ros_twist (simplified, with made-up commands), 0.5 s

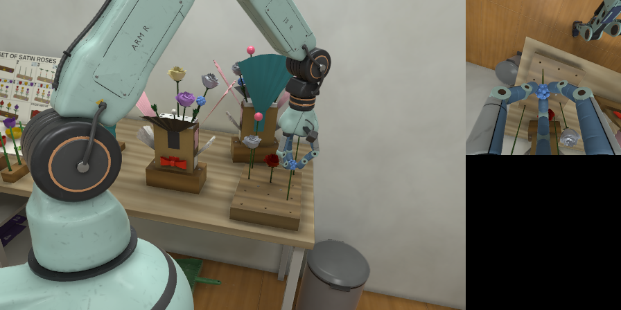R 139 -481 150, 0 -1 -100, 64 77 -1, 22, tips 0 -19 146, 15 8 146, -17 10 146. Base. Camera -524 -73 570, 83 -31 -47, -31 -95 7

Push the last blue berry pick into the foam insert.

twist: {linear: {x: 0.118, y: 0.099, z: 0.177}, angular: {x: -0.04, y: 0.05, z: 0.03}}
gripper: {position: 0.007}
thumb: {thumb_x: 0.000, thumb_y: 0.000, thumb_z: 0.000}
index: {index_x: 0.000, index_y: 0.000, index_z: 0.000}
middle: {middle_x: 0.001, middle_y: -0.002, middle_z: 0.000}
cmd_vel: {linear: {x: 0.000, y: 0.000}, angular: {z: 0.000}}
